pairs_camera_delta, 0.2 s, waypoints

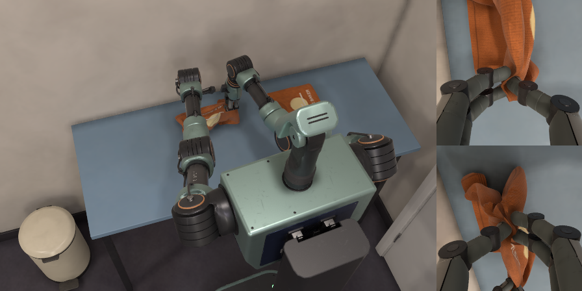R 37 -158 1864, -15 44 89, 29 88 -39, 0, tips 0 -6 142, 12 9 146, -12 10 145. L -84 -128 1843, 5 39 92, 28 88 -39, 0, tips 0 6 143, 12 -6 145, -12 -7 145. Base. Camera 1616, 1 -55 -84

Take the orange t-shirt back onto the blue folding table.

R: position x=+2 y=+4 z=-1 rotation rx=-0.8 ry=+0.2 rz=-0.2 thumb thumb_x=+0 thumb_y=+16 thumb_z=-9 index index_x=+0 index_y=-15 index_z=-7 middle middle_x=+0 middle_y=-15 middle_z=-7 | L: position x=+2 y=+4 z=-1 rotation rx=-0.8 ry=+0.2 rz=-0.2 thumb thumb_x=+0 thumb_y=-17 thumb_z=-9 index index_x=+0 index_y=+14 index_z=-7 middle middle_x=+0 middle_y=+14 middle_z=-7 | base forward=+0 left=+0 turn_left=+0.0
